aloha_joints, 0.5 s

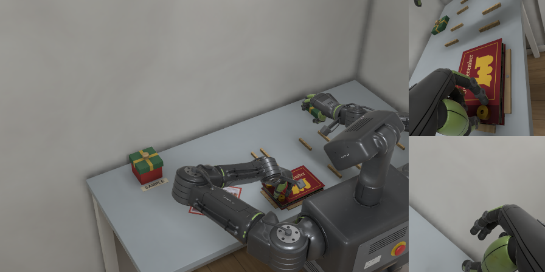R joints 81 69 -87 119 16 -50 71, 571 -287 992, 56 -8 -82, 82 12 55, 40, tips 14 19 125, 24 75 125, 6 75 126, -10 40 66, -21 40 59. L joints 90 21 -110 108 56 -41 45, 414 -64 843, 1 -1 -100, -51 86 -1, 0, tips 1 -38 123, 29 -59 124, 7 -45 69, -10 -41 62, -21 -41 56. Torso joints 380. Base. Camera -649 836 2250, 67 -38 -64, -50 -87 0
[1.579, 0.359, -1.913, 1.892, 0.985, -0.715, 0.791, 0.00, 0.001, -0.038, 0.123, 0.029, -0.059, 0.124, 0.007, -0.045, 0.069, -0.010, -0.041, 0.062, -0.021, -0.041, 0.056, 1.414, 1.207, -1.527, 2.074, 0.276, -0.876, 1.232, 0.42, 0.014, 0.019, 0.125, 0.024, 0.075, 0.125, 0.006, 0.075, 0.126, -0.010, 0.040, 0.066, -0.021, 0.040, 0.059, 0.380, 0.000, 0.000, 0.000]

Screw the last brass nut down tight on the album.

[1.577, 0.359, -1.914, 1.892, 0.982, -0.714, 0.792, 0.11, 0.017, -0.030, 0.122, 0.015, -0.065, 0.123, 0.006, -0.045, 0.069, -0.010, -0.041, 0.061, -0.021, -0.041, 0.056, 1.414, 1.208, -1.527, 2.076, 0.276, -0.877, 1.232, 0.42, 0.015, 0.019, 0.125, 0.024, 0.074, 0.126, 0.007, 0.074, 0.125, -0.010, 0.040, 0.065, -0.021, 0.040, 0.059, 0.380, 0.000, 0.000, 0.000]
